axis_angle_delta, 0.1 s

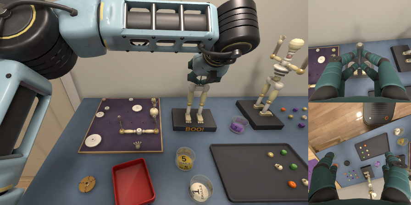R 381 -282 298, 0 0 -100, 0 100 0, 112, tips 19 -66 131, 19 66 131, -19 66 131, -19 -66 131. L 573 34 190, 67 17 -72, 24 -97 0, 0, tips 19 7 130, 19 -6 130, -19 -8 131, -19 8 131. Base. Head 20 37. Camera 134 28 402, 75 27 -61, 34 -94 0

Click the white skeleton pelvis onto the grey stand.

right position: 0.0 0.0 0.0; rotation: -0.74 -0.68 0.02 0.1; index: 0.0 0.0 0.0; middle: 0.0 0.0 0.0; ring: 0.0 0.0 0.0
left position: 0.1 0.0 -0.5; thumb: 0.0 -0.2 -0.1; index: 0.0 0.3 -0.1; middle: 0.0 0.5 -0.2; ring: 0.0 -0.5 -0.2
base: 0.0 0.0 0.0
